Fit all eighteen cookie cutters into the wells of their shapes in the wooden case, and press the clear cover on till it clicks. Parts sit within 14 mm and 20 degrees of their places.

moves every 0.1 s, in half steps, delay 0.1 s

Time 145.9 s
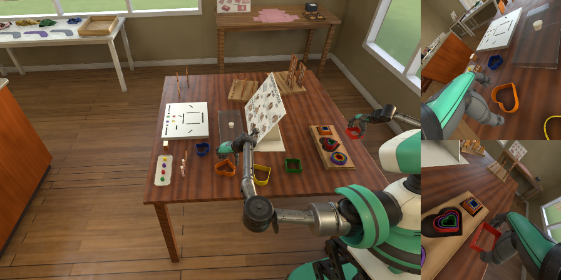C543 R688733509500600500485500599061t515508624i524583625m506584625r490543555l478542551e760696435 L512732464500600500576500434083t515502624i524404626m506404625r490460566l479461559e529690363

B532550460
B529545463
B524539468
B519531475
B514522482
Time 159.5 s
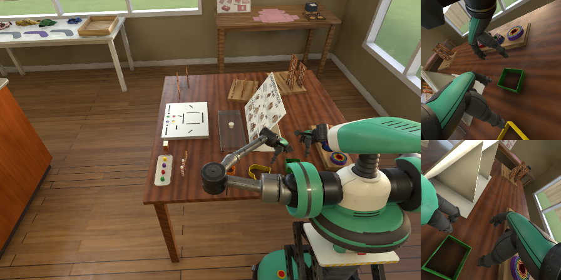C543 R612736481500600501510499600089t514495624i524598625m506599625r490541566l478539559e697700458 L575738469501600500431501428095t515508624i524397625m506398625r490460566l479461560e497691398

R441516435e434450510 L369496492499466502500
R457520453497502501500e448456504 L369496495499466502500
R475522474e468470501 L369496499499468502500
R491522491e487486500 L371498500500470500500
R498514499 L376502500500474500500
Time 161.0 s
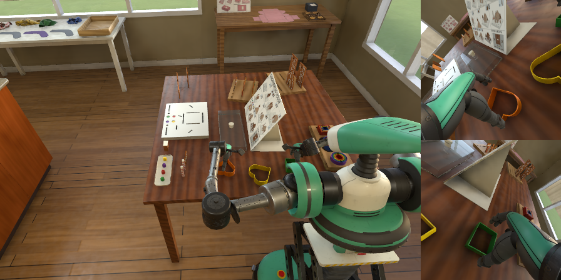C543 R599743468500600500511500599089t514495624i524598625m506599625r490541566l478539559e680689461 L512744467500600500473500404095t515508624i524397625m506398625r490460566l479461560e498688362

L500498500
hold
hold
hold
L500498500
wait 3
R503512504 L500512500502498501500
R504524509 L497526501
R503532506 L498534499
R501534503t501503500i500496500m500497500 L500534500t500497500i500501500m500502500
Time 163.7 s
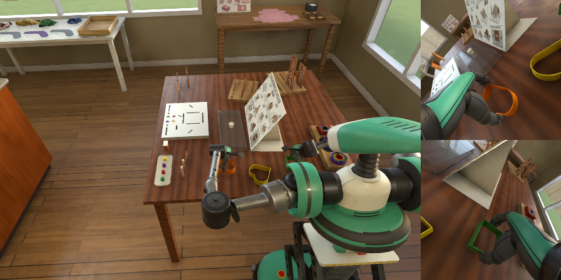C543 R600746470500600500511500599070t515505624i524589625m507589626r490540559l479540554e681690461 L511747467499600501474500403075t515498624i524407626m506408625r491460559l479460554e498687362

R546460547501498498500t501512500r500501498l500501498 L549448501500510500500e499508506
R563466565 L574448501498516499500r499499498l500499498
R575472580500496500500e586482482 L597452501498520499500
R585480588r499501499e587488476 L613460500500522500500
R588486591502498501500e585496472 L619466501500526500500r500498499
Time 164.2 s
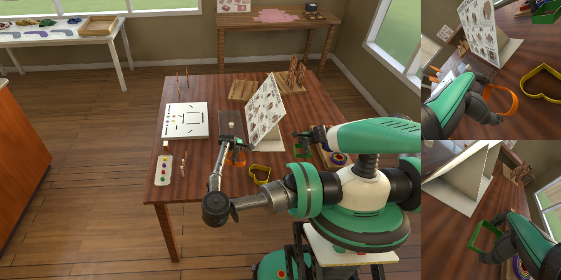C543 R614736484501600500509500600070t515504624i524589625m507589626r490542557l478542551e697685458 L527733468500600500462501407075t515498624i524407626m506408625r490459556l478459551e498688364

R586494590502496501500e574502471 L622472501500528500500
R586496590e565504471 L621478502498530499500
R588496591500496500500e556502471 L622478505498532499500
R588496591502496501500 L621480510501534498500
R588496591502496501500 L621482511501534498500
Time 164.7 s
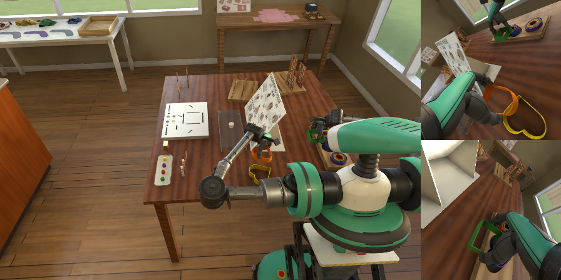C543 R636734506500600500506500600070t515504624i524589625m507589626r490542556l478542551e716685450 L557726468500600500442500419075t515498624i524407626m506408625r490457556l478458551e495689383

R586498590 L620488516498534499500
R586496590502498501500 L621490523500534500500e535498627
R588496591503498499500 L619496531501534498500e549496623
R584496589503498499500 L618502537501534498500e560498617
R575496580502498501500 L615508542501534498500
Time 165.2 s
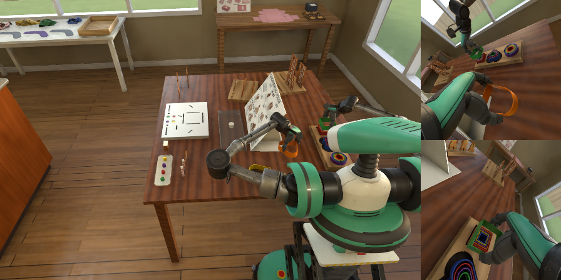C543 R663733533501600499502501600070t515504624i524589625m507589626r490542556l478542551e722687447 L593722474500600500417500445075t515498624i524407626m506408625r490457556l478459551e503688416

R564498567502498501500 L613512548501532498500
R544498550 L610516553501532498500
R528498533 L608518557501532498500
R512498515 L605520558501528498500e604510568
L604522559501526498500e612508559
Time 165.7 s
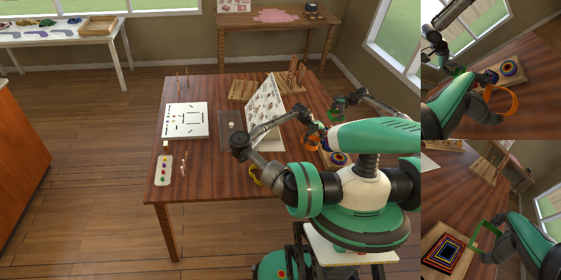C543 R679733549500600500501500600070t515504624i524589625m507589626r490542556l478542551e719688449 L625726487500600499404499473075t515498624i524407626m506408625r490457556l478459551e528691444

L603524561504524497500e619512549
L600528559504522497500e623514537
R500498500e501492498 L588528553503518499500
L572530544503514499500
L547530531503508499500
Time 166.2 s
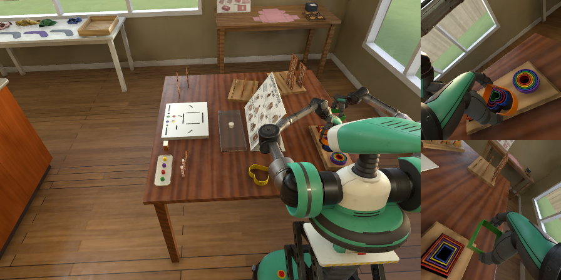C543 R679733549500600500501500600070t515504624i524589625m507589626r490542556l478542551e718688449 L652733502500600498400499496075t515498624i524407626m506408625r490457556l478459551e562693456

L524530519503504499500
L506522510
L500514504
L499508502
hold
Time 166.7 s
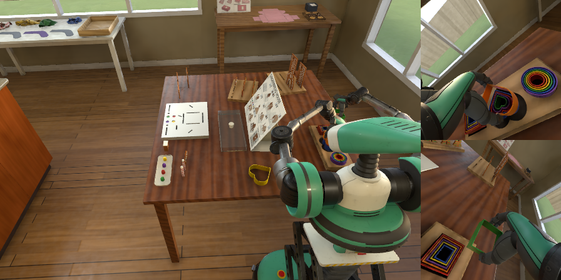C543 R679733549500600500501500600070t515504624i524589625m507589626r490542556l478542551e718687449 L660739506500600499400500500075t515498624i524407626m506408625r490457556l478459551e573696456

hold
L497500501501500498500
hold
hold
L499504497504500500500
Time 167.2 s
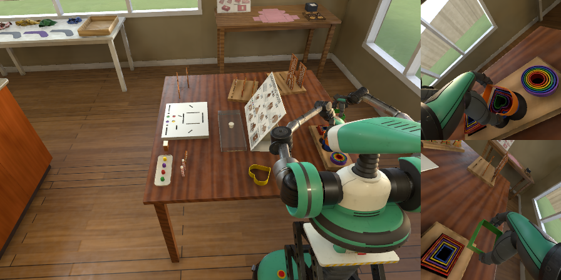C543 R679733549500600500501500600070t515504624i524589625m507589626r490542556l478542551e718687449 L659740507501600500400501500075t515498624i524407626m506408625r490457556l478459551e572697456

L499508497508500502500
L499510497
L498510499
L500512500
L500516500
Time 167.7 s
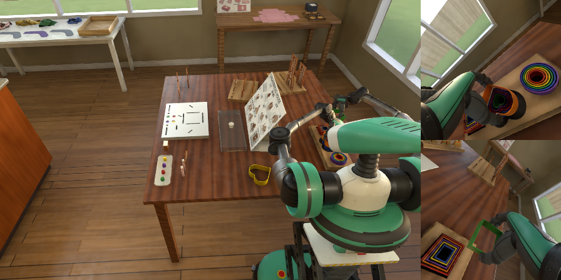C543 R679733549500600500501500600070t515504624i524589625m507589626r490542556l478542551e718687449 L659742506500600503400500500075t515498624i524407626m506408625r490457556l478459551e571698456

L501520498
L499522497
L498520499
L500518500
L500512500
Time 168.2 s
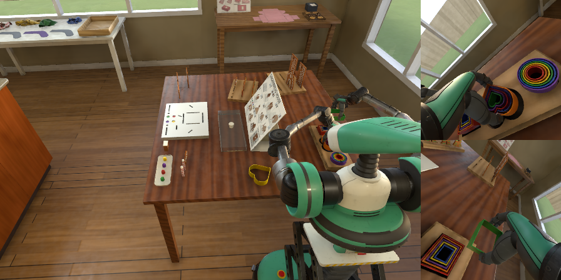C543 R679733549500600500501500600070t515504624i524589625m507589626r490542556l478542551e718687449 L659747506500600503400500500075t515498624i524407626m506408625r490457556l478459551e571701455

L501508498t500492501i499504501m501504500
L500504500t500497500i500501500m500501500
L500502500t500501500i500499500m500499500
Lt500501500
Lt500502500i500498500m500498500
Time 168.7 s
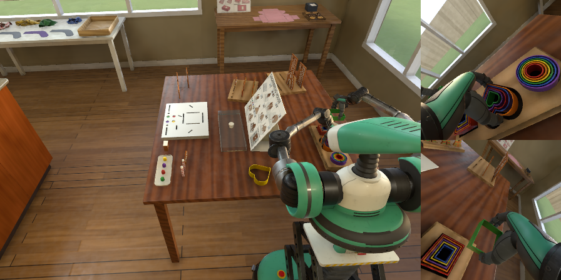C543 R679732549500600500501500600070t515504624i524589625m507589626r490542556l478542551e718687449 L659750506500600503400500500077t515499624i524406626m506407625r490457556l478459551e571702455

Lt500502500i500497500m500497500
Lt500505500i500495500m500495500r500501501l500501501
Lt500504500i500497500r500501502l501503503
L501496498i499500500r500502506l501502505
L501484498r500501504
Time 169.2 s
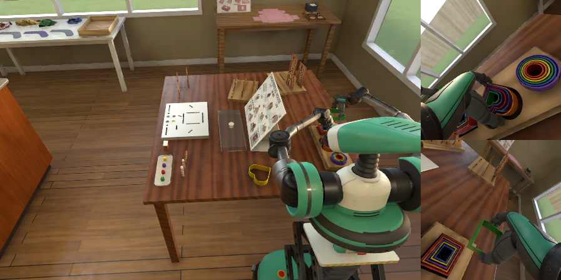C543 R679733549500600500501500600070t515504624i524589625m507589626r490542556l478542551e718687449 L659750506500600503400500500087t515504624i524401625m506402625r490458557l478460552e571702455

L498470499r500503504l500500503
L493458496r500502503e487474502
R499498497 L486450493500498500500t500503500i500497500m500497500r500501503l500500502
R489498490 L464444483500496500500t500508499i500492499m500492500r500500502
R477500479 L441444471498494499500r500500502l500500502
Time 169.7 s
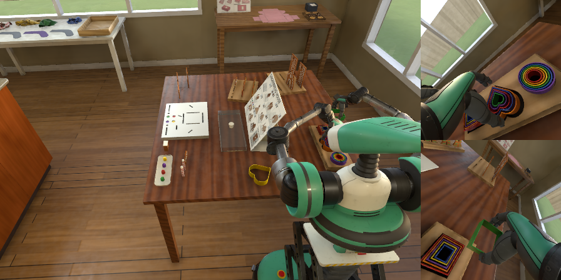C543 R679732549500600500501500600070t515504624i524589625m507589626r490542556l478542551e718687449 L658742506500600503400500499089t515505624i523402626m506401625r490461563l478461557e568697456

R457500462 L416444458498490499500r500500502
R441500449500498500500 L400450450497488501500l500500502e382478474
R438504445 L389462444497488501500r500499501e380482462
R445514451 L386478442497486501500e381492447
R463522467 L383492443497484501500e386498433
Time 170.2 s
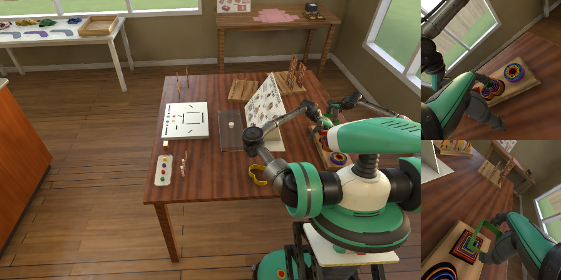C543 R666734538500600501500499600070t515504624i524589625m507589626r490542556l478542551e721688448 L632728493500600503401501489096t515512623i523394624m506394625r490460566l478461560e540692451

R482528484 L384504441497484501500e391504423
R495524493 L384510441496484500500e400506411
R497516496 L383514443496484500500e408504400
R500506500 L383516443497484501500e416500388
L384520441497484501500e428500379
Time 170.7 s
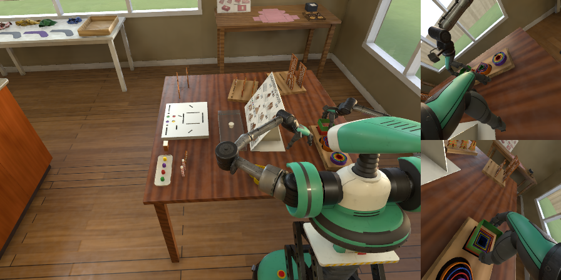C543 R662739535500600501500499600070t515504624i524589625m507589626r490542556l478542551e721689448 L603729479501600502403501475096t515512623i523394624m506394625r490460566l478461560e511693428

L384520441497486501500e442494370
L386520442497486501500
L387524443496488500500
L395526447497490501500
R500500500 L412528456497492501500
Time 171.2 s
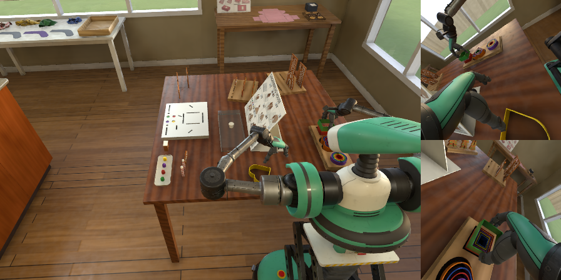C543 R662739535500600500500500600070t515504624i524589625m507589626r490542556l478542551e721689448 L569735462501600501408501461096t515512623i523394624m506394625r490460566l478461560e496690392

L432530466497494501500
R500500500 L460528481
L483526493
L496520500
L498510499
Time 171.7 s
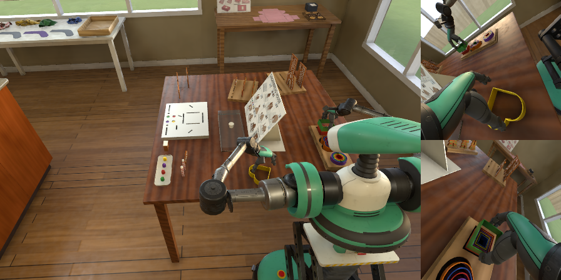C543 R662740535500600500500500600070t515504624i524589625m507589626r490542556l478542551e721689448 L557743456500600500409500458096t515512623i523394624m506394625r490460566l478461560e496687375

hold
L500500500
hold
L500500500
R500500500 L500502500
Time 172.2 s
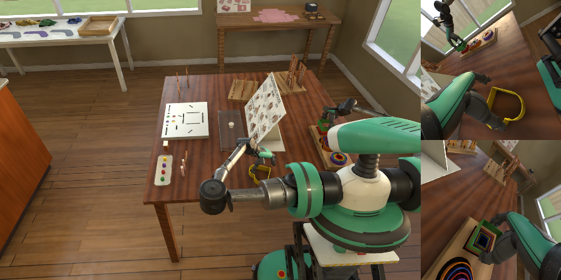C543 R662740535500600500500500600070t515504624i524589625m507589626r490542556l478542551e721689448 L557743456500600500409500458096t515512623i523394624m506394625r490460566l478461560e496687375

R502504501499502497500 L497512501500498500500
R502510501497502496500t500512500i500493500m499494499r500501499 L494524499500496500500
R502512501497500496500 L496534500
R502510501 L497536501t500493502i500503501m500502500
R500512500 L500526500t500490502i500508501m500508500
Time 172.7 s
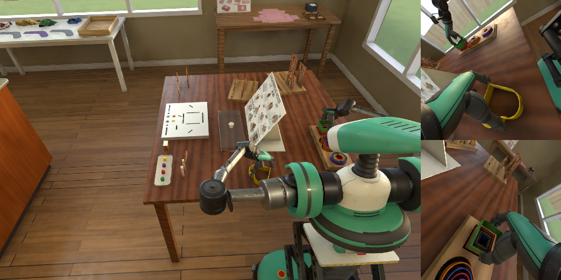C543 R662742535503600499501501600070t515504624i524589625m506589625r490543556l478542551e720690448 L556749456500600500410500456096t515512623i523395624m506394625r490460566l478461560e496687375

R498514499 L500516500t500491501i500511501m500512500
R498516499500502500500 Li500505500
R500516500500504500500 Lt500498501i500499500m501499500
R500514500 L501502498t500491502i500500501m501499500r500500499l501500499
R500512500 Lt500486503i500503502m501501501r500500497l501500497
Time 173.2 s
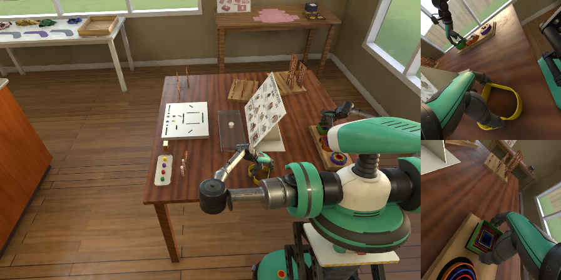C543 R662746535503600499502501600070t515504624i524589625m506589625r490543556l478542551e719691449 L556752456500600500410500456091t515507624i524401625m506400625r490460566l478461560e496688376

R500512500 Lt501487502i499505501m500504500
R500512500 Li499507501m500506500r500500497
R500510500 Lm500507500r500500497l501500497
R500508500t500509500i500495500m500496500
R500506500t500503500i500498500m500499500 Lr500500497
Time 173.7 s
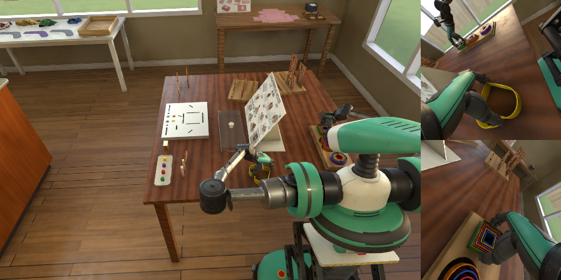C543 R662749535502600499502501600070t515504624i524589625m506589625r490543556l478542551e719693449 L556752456500600500410500456088t515504625i524401626m506400625r490460562l479461556e496688376

Rt500499500i500501500m500501500 Lr500500497l500500498
Rt500499500i500502500m500502500
Rt500498500i500502500m500502500
Rt500498500i500503500m500503500 Lr499499498l500499498
Rt500496500i500504500m500504500
Rt500497500i500504500r500498502l500499502
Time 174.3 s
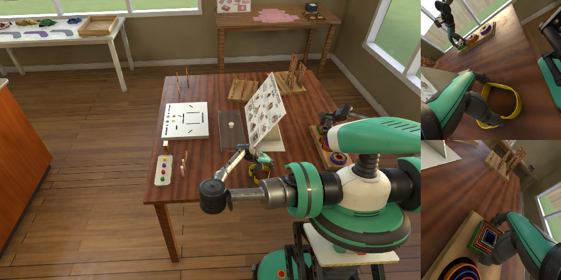C543 R662750535503600499502501600075t515501624i524591625m506591625r490543556l478542551e719693449 L556752456500600500410500456088t515504625i524401626m506400625r491460558l479461553e496688376

Rr500499504l501498503 L500500500
R498486499r500497505l501498506 L500494500t502489501i498506501r500498499l500499499
R500472500r500499506e499482502 L500486500
R500454500 L500470500
R503440499500502500500r500501504l500500502 L502456501
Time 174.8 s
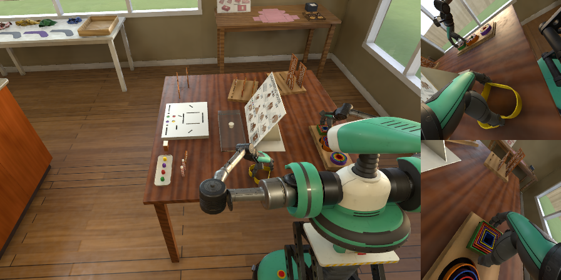C543 R662747535502600499502501600082t515498624i524595625m506595625r490540561l479539556e719692449 L556751456500600500410500456088t516504625i523401626m505400625r490458556l478459551e496688375

R504422502500504500500r500500502l500500502 L509446505500502500500t499489502m501505501r500499500l500499500
R505406507499506502500t500504500i499496500m500497500r500500503 L524440510500504500500
R507394508500508500500t500509500i499491500m500492500e489456503 L547440522500506500500
R509386509500510500500t500513500i500487500m500488500r500500501e484452505 L568442534500510500500
R511382513502510501500t500512500i500487500m500488500e483452502 L585448545500512500500
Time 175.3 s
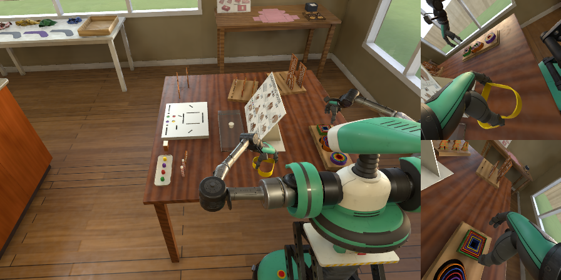C543 R663725536502600499507501600075t515502624i523591625m506592625r490540566l478539559e718683449 L562737459500600500409500459088t516504625i523401626m505400626r490457556l478458551e495688380

R510384515501510503500t500502500i500499500m500499500 L600458550500512500500e518512629
R512384515499510502500t500506500i500497500m500498500r500500499 L606464551500514500500
R511388513500510500500t500503500i500497500m500496500r500499500 L606468551500514500500
R511400510503508499500m500495500r500499500 L608474552501514498500
R507418508t500499500i500499500m500499500r500500501 L608480552503516499500
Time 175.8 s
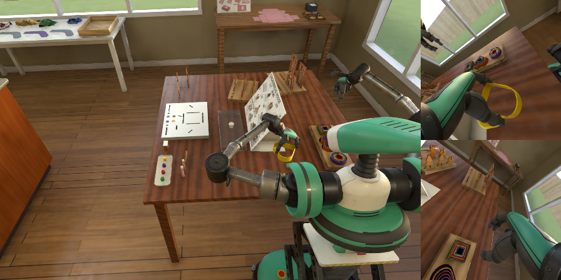C543 R666693540500600499517501599053t515514624i524580625m506582625r490540566l478540559e711671451 L588726472500600499404499470088t515504625i523401626m505400626r490457556l478458551e502691414

R505442507500502500500t500505500i500498500m500498500r500501499 L610488553503516499500t499489501i499506501m502505500
R504464505500502500500t500501500i500499500r500501500e482476500 L609498555501516498500e587496593
R504482502t500503500i500498500 L609508555501516498500e594496583
Rt500499500i500500501 L610514553503514499500e598500572
R500500500i500501500 L608522552503514499500e603506561
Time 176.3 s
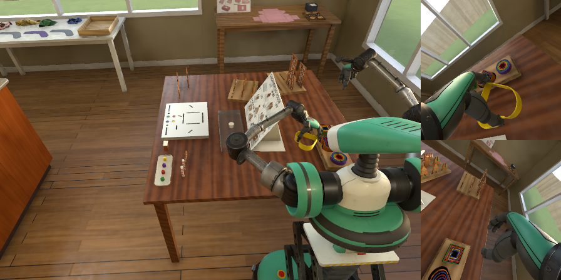C543 R668679541500600500519500598047t515516624i524577625m506578625r490541566l478540559e705664451 L618723487500600499401500485088t515504625i524401625m506400625r490457556l478458551e525691442

L607526554503514499500e609508550
L605530553501512498500e615512540
L601534553501512498500e618512530
Ri500499500 L589536546504510497500
L571538537504506497500
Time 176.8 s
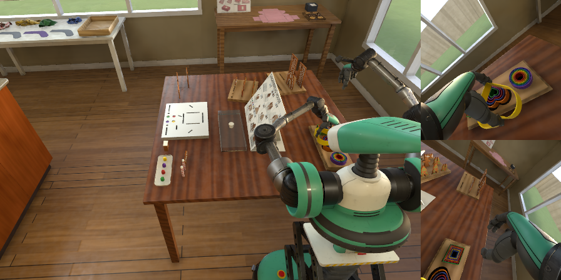C543 R668679541500600500519500598048t515516624i524578625m506578625r490541566l478540559e705664451 L645729499499600498400499497088t515504625i524401625m506400625r490457556l478458551e557693455

L543536525503504499500
L520534513
L505524507
L501516503
Lt501490501
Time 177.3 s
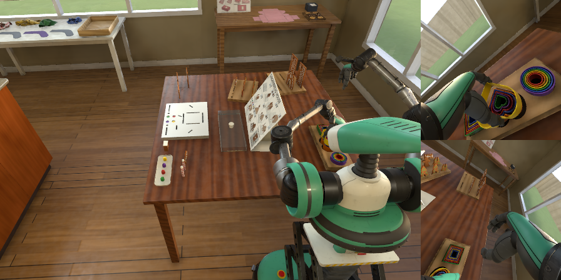C543 R668679541500600500519500598047t515516624i524577625m506578625r490541566l478540559e705664451 L659739506500600499400500502088t515504625i524401625m506400625r490457556l478458551e573696456

L499504502
hold
L498500499
hold
hold
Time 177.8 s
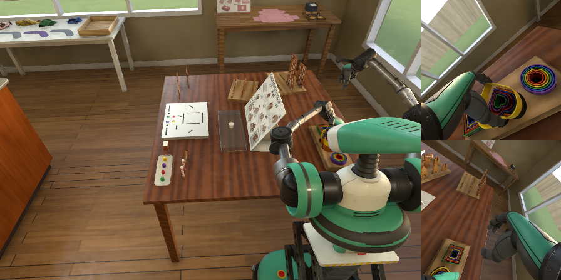C543 R668679541500600500519500598047t515516624i524577625m506578625r490541566l478540559e705664451 L659740507500600500400500502088t515504624i524401625m506400625r490457556l478458551e572697456

L501504498505500498500
L502510496510498498500
L500510496
L499510497503500499500
L500512500
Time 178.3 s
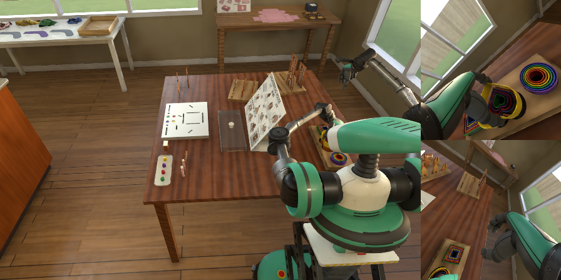C543 R668679541500600500519500598047t515516624i524577625m506578625r490541566l478540559e705664451 L659742506501600504400501501088t515504624i524401625m506400625r490457556l478458551e570698456

L500514500
L501516498
L501518498
L501514498t501489502
L500512500
